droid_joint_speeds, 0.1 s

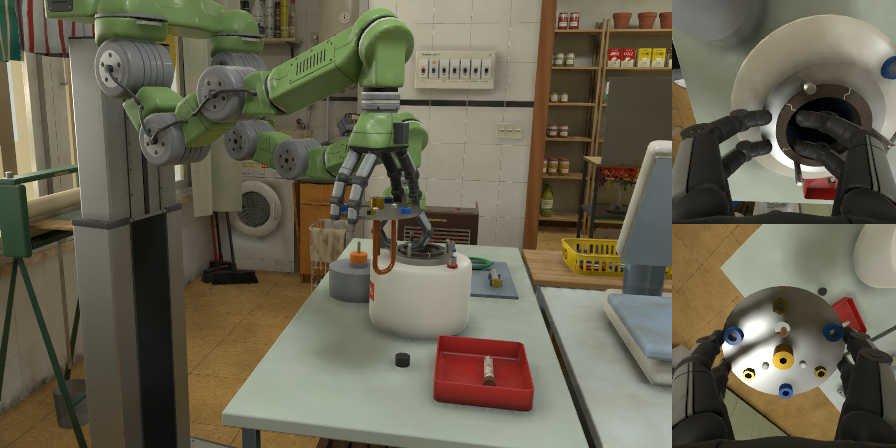R joints 11 40 68 4 59 -146 -18, 627 -306 325, 0 0 -100, 42 91 0, 126, tips 19 -72 146, 18 71 147, -18 71 147, -18 -72 146. L joints -16 14 52 44 124 143 -27, 572 53 163, 0 0 -100, 98 21 0, 23, tips 18 19 131, 18 -20 131, -18 -20 130, -18 20 131. Torso joints 754. Base. Camera 911 -1204 503, -36 91 -21, 93 37 1

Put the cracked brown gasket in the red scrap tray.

[0.00, 0.00, 0.00, 0.00, 0.00, 0.00, 0.00, 0.11, 0.000, 0.000, 0.000, 0.000, 0.000, 0.000, 0.000, 0.000, 0.000, 0.000, 0.000, 0.000, 0.00, 0.00, 0.00, 0.00, 0.00, 0.00, 0.00, 0.86, 0.000, -0.010, 0.000, 0.000, 0.017, 0.000, 0.000, 0.021, 0.000, 0.000, -0.017, 0.000, 0.000, 0.000, 0.000, 0.00]
